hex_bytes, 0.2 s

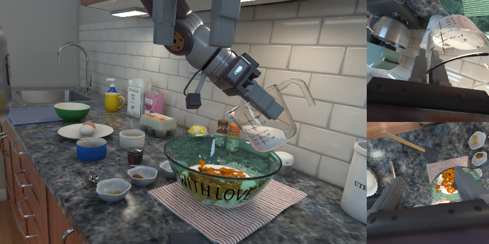R 5 -26 325, 0 100 0, -65 0 76, 94. L 178 85 474, 82 57 -4, -8 19 98, 12. Camera 322, 2 25 97, 100 -8 0

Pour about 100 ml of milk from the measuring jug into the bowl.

7FD7FB80180080080000083A94079579896D874FFF
